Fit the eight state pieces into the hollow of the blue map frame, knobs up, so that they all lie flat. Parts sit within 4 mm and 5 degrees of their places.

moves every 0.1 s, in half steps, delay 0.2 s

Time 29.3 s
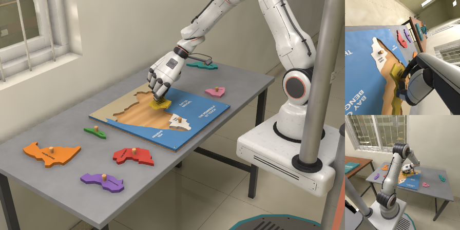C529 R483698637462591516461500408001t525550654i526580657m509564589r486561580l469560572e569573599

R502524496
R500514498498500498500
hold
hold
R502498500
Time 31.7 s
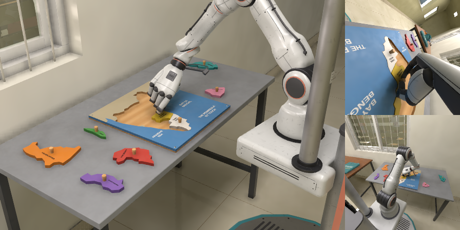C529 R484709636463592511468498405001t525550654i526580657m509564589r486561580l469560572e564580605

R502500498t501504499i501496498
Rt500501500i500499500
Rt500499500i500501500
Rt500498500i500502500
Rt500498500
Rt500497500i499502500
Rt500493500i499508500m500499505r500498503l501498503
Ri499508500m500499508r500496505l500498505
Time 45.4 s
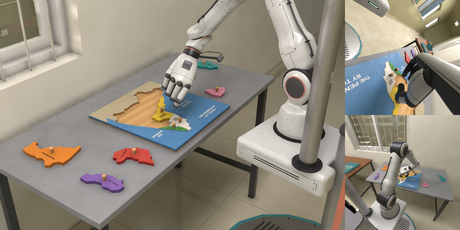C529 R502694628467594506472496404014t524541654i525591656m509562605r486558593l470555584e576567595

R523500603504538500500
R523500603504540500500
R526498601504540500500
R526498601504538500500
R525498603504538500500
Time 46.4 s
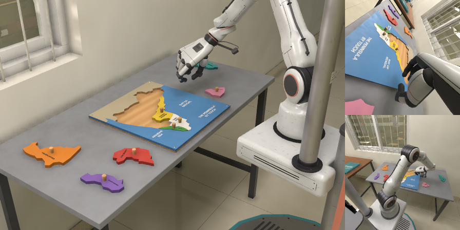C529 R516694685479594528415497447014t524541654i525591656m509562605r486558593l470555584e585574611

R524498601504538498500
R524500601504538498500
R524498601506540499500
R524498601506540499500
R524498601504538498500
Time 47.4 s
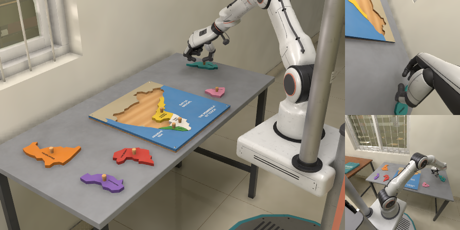C529 R531694741504593535401499516014t524541654i525591656m509562605r486558593l470555584e587591627

R520502595504536498500
R519510584506532499500
R515522568506526499500
R509532547506518499500
R503534528504512498500
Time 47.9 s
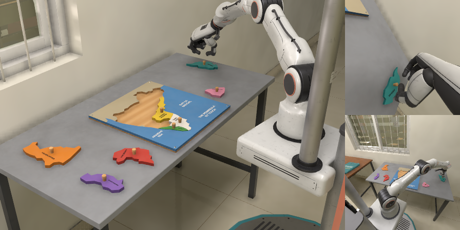C529 R537696764516593533411499545014t524541654i525591656m509562605r486558593l470555584e585608636

R501526512
R498514504
hold
hold
hold
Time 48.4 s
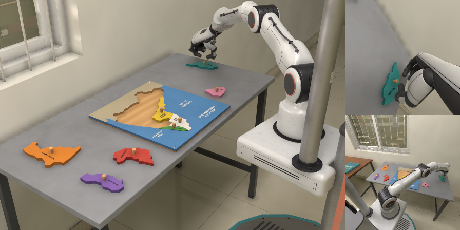C529 R538702769518593533414499550014t524541654i525591656m509562605r486558593l470555584e584615639

hold
hold
hold
R498498496
hold
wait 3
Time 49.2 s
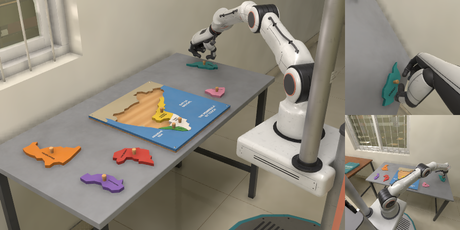C529 R537702769518593533413499550014t524541654i525591656m509562605r486558593l470555584e584614639

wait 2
R502508498
R502522498
R502528498
R500524498t500503500i500498500
R500516498t500505500i500496500
R500512496i500496500
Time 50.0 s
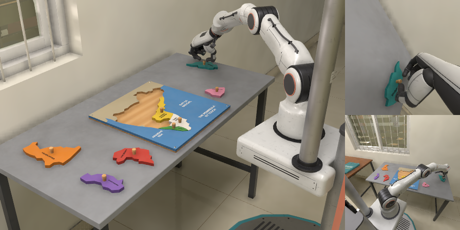C529 R538707769518593533413499550014t524542654i525591656m509562605r486558593l470555584e583617640

Ri500495500
Rt500502500i500495500
Ri501495500
Rt500503500i501495500
Rt500503500i501495500
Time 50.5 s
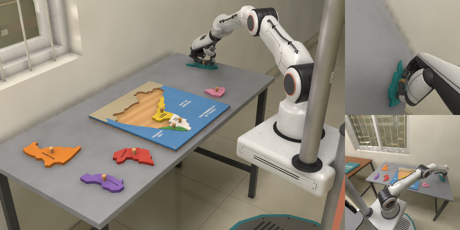C529 R538710769518593533413499550005t524547654i525585656m509562605r486558593l470555584e583618640

Rt500504500i500495500
Rt500500499i500499499
R500498498t501503498i501497497m500500497r500500498l501501498
R500496498t501506497i501494496m500499495r500500496l501501496
R500484498
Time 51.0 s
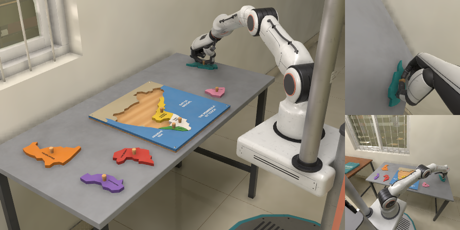C529 R538710769518593533413499550002t524548654i526581657m509562605r486558593l470555584e583618640

R500468496t501507498i501494498m500500495r500500496l501501496
R495446489500494500500i501494498m500500495r500500496l501501497
R488432479500488500500t501507498r499500496l500501497
R477436465500482502500i501493497m500500496r499501496l500500497
R469452450500474502500m500500496r500501496l500501497
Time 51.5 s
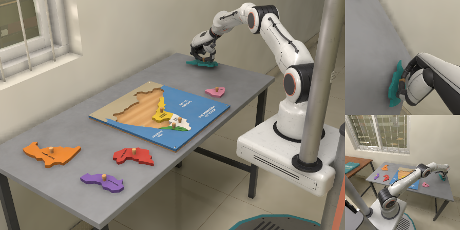C529 R536700767517592535411499546000t525550654i526580656m509561596r486558586l470557578e584611638

R459474433498464500500
R448490418498454500500m500501497r500501496l500501497
R440498405498446502500
R436498399498444502500m500502498r499502498l500501498
R434498397498442502500
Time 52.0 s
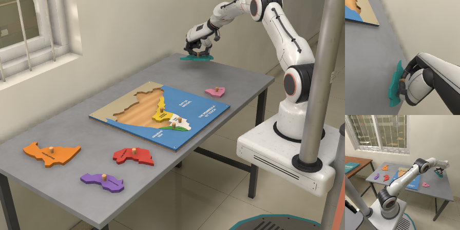C529 R526694751506592538402499517000t525550654i526580657m509562591r486559581l469559574e583599632

R436498399496442502500
R436500399496442502500m500501499r500502499
R436498397496442502500
R435498395496440502500
R436500397496442502500
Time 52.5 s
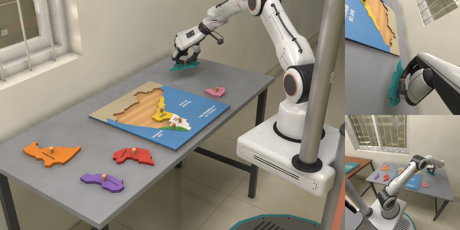C529 R507694724485592536406499465001t525550654i526580657m509564589r486561580l469559573e579595627

R436502397496442500500
R436500399496442500500
R436498399496440502500
R438502401496442502500
R445510412496448500500
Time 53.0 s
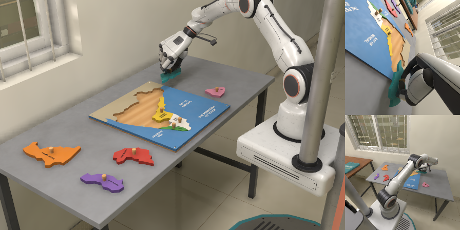C529 R489693697470592523438499422001t525550654i526580657m509564589r486561580l469559572e569598625

R454520425496458500500
R471532449498472500500
R485538470498484500500
R495534487
R501524494
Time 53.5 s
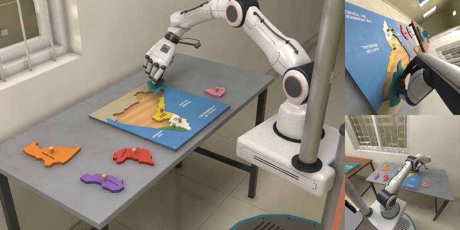C529 R477699677464593510471499404001t525550654i526580657m509564589r486561580l469559572e560606624

R502510498
hold
hold
hold
hold
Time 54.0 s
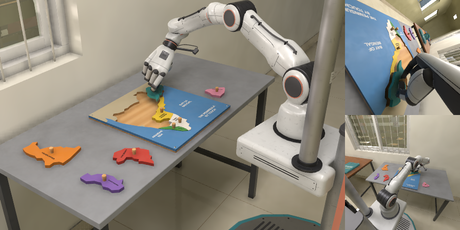C529 R476703676464593509472498404001t525550654i526580657m509564589r486561580l469559572e559608625

hold
R502498500
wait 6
R502500498
R504502498500500504500
R504506500
R504508500
R502510498
R502510498
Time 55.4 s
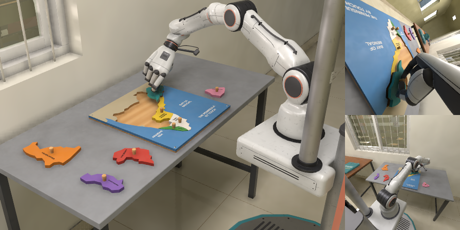C529 R476705677462592508472497404001t525550654i526580657m509564589r486561580l469559572e560608625

R502510498
R502510498
R502508500
R502504500
R504500500
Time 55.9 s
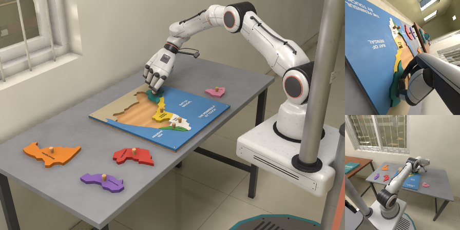C529 R477708677462592508472497404001t525550654i526580657m509564589r486561580l469559572e559610626

hold
hold
hold
R502500498t500505498i501494498
Rt500502499i500498499
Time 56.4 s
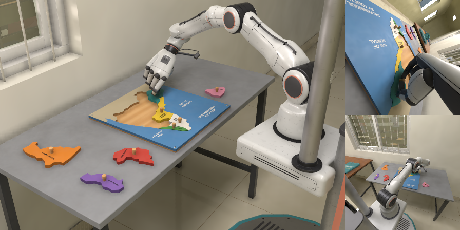C529 R477708677462592508472497404001t524550654i526580657m509564589r486561580l469559572e559610626

Rt500499500i500501500
Rt500499500
Rt500498500i500502500
Rt501497500i500502499
Rt500494500i499507499m500499502r500499502l500499502
Rt500493500i499509499m500499508r500500505l500500504
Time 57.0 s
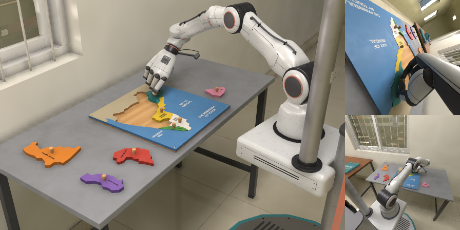C529 R477709677462592508472497404004t524548654i526583657m509564589r486561580l469559572e559610626

Rt500496500i499507500r500497508l500499505
R500500500m499500509r500499504l501497508
Rm499499508r500496506
Rm500499507r500497505l501499503
R502494498m500500503r500498505l501500503
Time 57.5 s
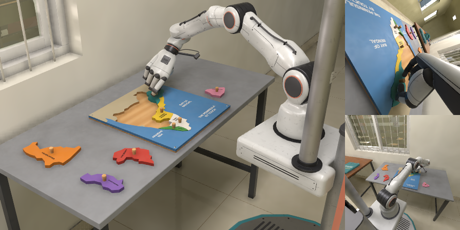C529 R477709677462592508472497404014t524541654i525592656m509563601r486558588l469556581e559610626

R502486498m500500502r500500503
R500474498r500501502
R501456494500498500500
R497442486m500500501
R493440467502494500500
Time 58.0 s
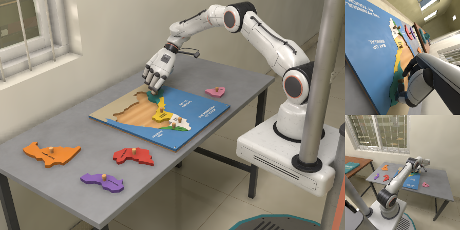C529 R477705677462592508473497404014t524541654i525592656m509562605r486557593l470556584e560607625

R488450444500490500500
R484468424500486500500
R481484412500484498500
R478494401500484498500
R477496395498482500500
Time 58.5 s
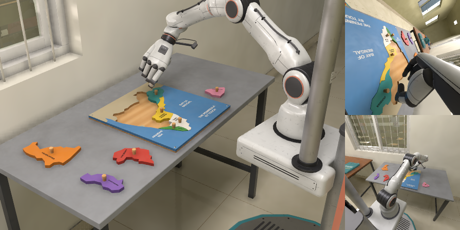C529 R474693663461592506481498402014t524541654i525592656m509562605r486557593l470556584e559595616

R479498397498482500500
R479498397500482500500
R479498395500480500500
R479498397498480500500
R479498397498482500500
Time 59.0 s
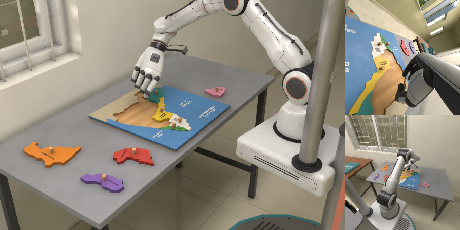C529 R467693635461592501497500400014t524542654i525592656m509562605r486557593l470556584e555586603

R479498397498482498500
R477496397498482500500
R477498397498482500500
R479500397500482500500
R479498397500482500500
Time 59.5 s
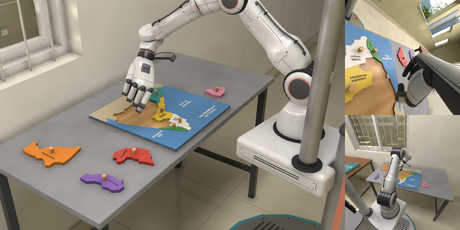C529 R460693606463593494514500401014t524542654i525592656m509562605r486557593l470556584e550582592

R479496395498482500500
R479498397498482500500
R478500399500482500500
R479498397500482502500
R478498399498482502500
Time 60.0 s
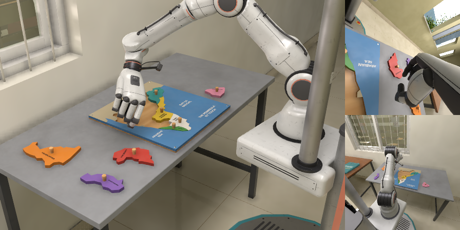C529 R454693577465593489531500405014t524542654i525592656m509562605r486557593l470556584e544582580

R478498399498482500500
R477498397498482500500
R477498397500482502500
R478498399500482502500
R480502401500482500500
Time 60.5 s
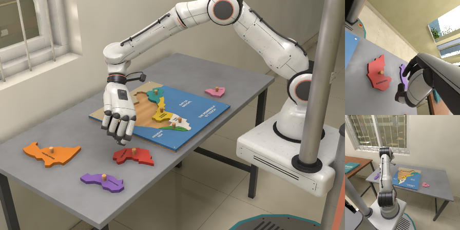C529 R447694549468593484547501412014t524542654i525592656m509562605r486557593l470556584e538586569

R481512410498484500500
R486526424498486502500
R491536449498492502500
R493538467498494502500
R498530484
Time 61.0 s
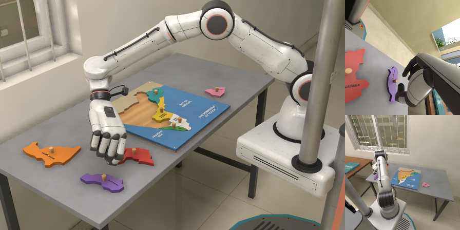C529 R442698525470593479559501420014t524542654i525592656m509562605r486557593l470556584e530594559

R502520496
R504508500
hold
hold
hold
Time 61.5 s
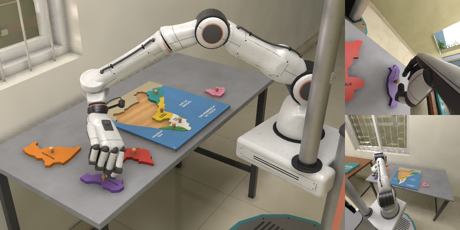C529 R441704521470593478561501421014t524542654i525592656m509562605r486557593l470556584e528598558

hold
hold
hold
R502498502
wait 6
R504506500
R506514501
R506522501
